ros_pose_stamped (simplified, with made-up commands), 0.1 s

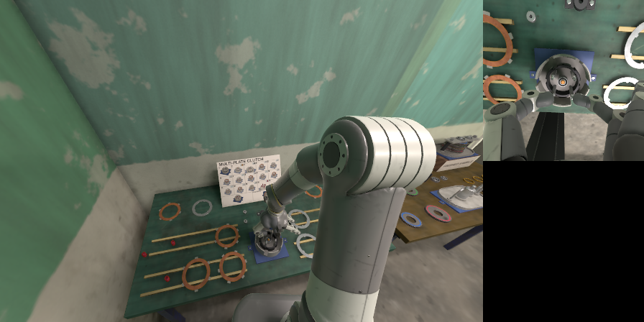R 424 34 117, 0 0 -100, 23 -97 0, 31, tips 0 -28 157, 30 124 157, 0 26 160, -30 124 157. Base. Camera 25 159 865, 78 2 -63, 3 -100 0
pose: {position: {x: 0.4239, y: 0.0342, z: 0.1170}, orientation: {x: 0.993, y: 0.117, z: 0.002, w: 0.001}}
gripper: {position: 0.0310}
thumb: {thumb_x: 0.0000, thumb_y: -0.0283, thumb_z: 0.1573}
index: {index_x: 0.0303, index_y: 0.1244, index_z: 0.1573}
middle: {middle_x: 0.0000, middle_y: 0.0260, middle_z: 0.1601}
ring: {ring_x: -0.0303, ring_y: 0.1242, ring_z: 0.1571}
base: {forward: 0.0000, left: 0.0000, turn_left: 0.000}

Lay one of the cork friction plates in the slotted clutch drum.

pose: {position: {x: 0.4247, y: 0.0339, z: 0.1189}, orientation: {x: 0.993, y: 0.116, z: 0.000, w: 0.002}}
gripper: {position: 0.0309}
thumb: {thumb_x: 0.0000, thumb_y: -0.0281, thumb_z: 0.1574}
index: {index_x: 0.0303, index_y: 0.1245, index_z: 0.1576}
middle: {middle_x: 0.0000, middle_y: 0.0264, middle_z: 0.1600}
ring: {ring_x: -0.0303, ring_y: 0.1238, ring_z: 0.1569}
